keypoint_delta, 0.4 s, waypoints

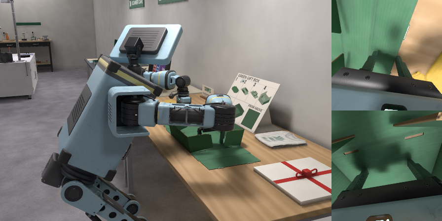R 216 588 1485, -4 99 13, -95 0 -31, 110. L 101 555 1826, 2 100 -6, -33 6 94, 52. Base. Camera 1404, 0 27 96, 100 1 0

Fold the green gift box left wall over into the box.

R500515499500500502500500502 L506484488504502491500500500 B500500500
